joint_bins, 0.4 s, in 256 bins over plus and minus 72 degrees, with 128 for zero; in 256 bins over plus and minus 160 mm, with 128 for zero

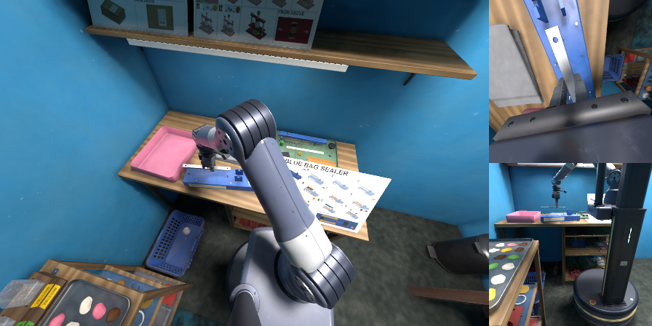R joints -52 56 71 0 53 -47, 390 427 926, 0 0 -100, -99 -17 0, 17. Torso joints 590. Base. Head 14 56. Camera 9 173 1603, 54 13 -83, 24 -97 0

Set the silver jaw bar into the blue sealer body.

127 134 127 128 123 129 1 128 128 128 128 128 128
